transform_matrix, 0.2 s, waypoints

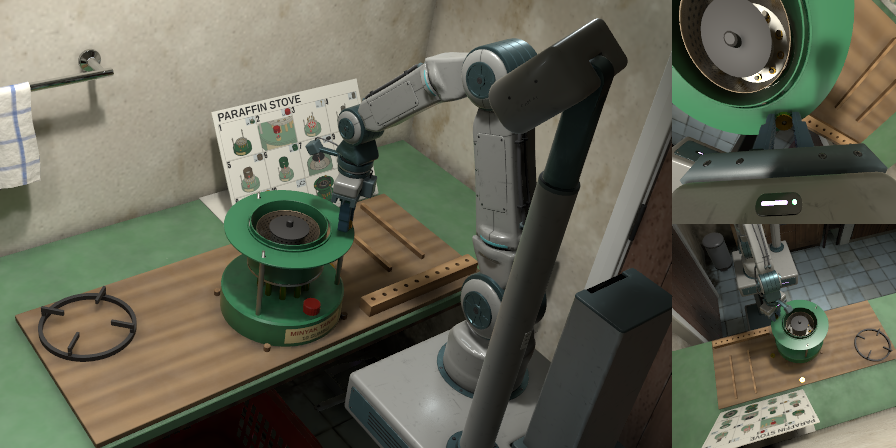R 454 30 241, 0 0 -100, 60 -80 0, 23. Base. Camera -630 977 1253, 62 -53 -58, -58 -81 12
matrix: 0.796 0.605 0.004 0.454 0.605 -0.796 0.003 0.030 0.005 0.000 -1.000 0.241; gripper: 0.023
base: 0.000 0.000 0.000

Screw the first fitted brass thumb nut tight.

matrix: 0.990 0.143 0.000 0.451 0.143 -0.990 0.008 0.029 0.001 -0.008 -1.000 0.242; gripper: 0.021
